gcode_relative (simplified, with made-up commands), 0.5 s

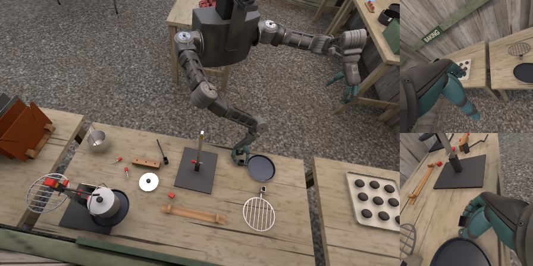R 606 -85 35, 76 -10 -65, -45 -80 -40, 37, tips 15 22 125, 24 72 126, 6 74 126, -10 40 66. L 556 324 418, 0 0 -100, -100 0 0, 96, tips 15 12 123, 21 -106 124, 4 -106 125, -13 -107 122. Base. Camera 954 -528 1063, -49 23 -84, 33 94 7

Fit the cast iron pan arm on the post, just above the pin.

T1 G91 G1 X0.0 Y0.0 Z0.0 A0.0 B0.0 C0.0 S22.9
T1 M100 (thumb) 0.6 9.8 -2.3
T1 M100 (index) -0.2 -7.0 -1.1
T1 M100 (middle) 0.0 -3.0 -0.5
T1 M100 (ring) 0.0 0.0 -1.0
